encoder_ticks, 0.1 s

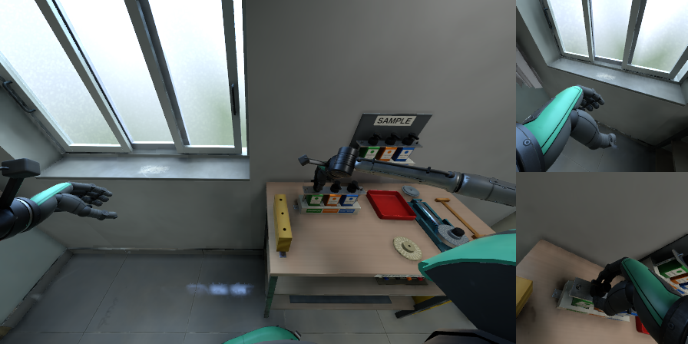R joints 57 78 -73 112 39 -63 77, 479 -381 138, 2 0 -100, 88 -48 2, 23, tips 15 27 124, 24 66 125, 6 65 125, -10 43 56, -22 42 51. L joints 36 89 -43 130 50 -42 94, 466 254 254, 25 -52 -82, -91 -42 -1, 64, tips 15 -7 124, 21 -86 125, 4 -86 126, -12 -87 121, -28 -89 109. Torso joints 333. Base. Camera 102 -24 599, 72 -22 -65, -28 -96 1
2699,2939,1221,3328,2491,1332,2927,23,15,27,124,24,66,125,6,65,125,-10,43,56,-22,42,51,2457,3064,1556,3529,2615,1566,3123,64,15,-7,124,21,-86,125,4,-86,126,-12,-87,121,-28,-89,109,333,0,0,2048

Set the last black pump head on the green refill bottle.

2699,2936,1220,3322,2496,1333,2923,18,15,26,124,23,65,125,6,65,126,-11,42,56,-21,41,52,2458,3061,1557,3528,2616,1565,3121,64,15,-7,124,21,-86,125,4,-86,126,-12,-86,121,-27,-89,110,333,0,0,2048
